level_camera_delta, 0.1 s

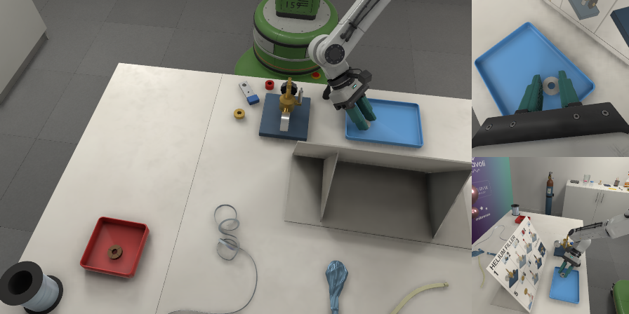R 328 804 648, 54 69 -48, -67 0 -74, 30. Base. Camera 829, -3 83 56, 100 3 0

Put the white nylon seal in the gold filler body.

R500494500500500500471
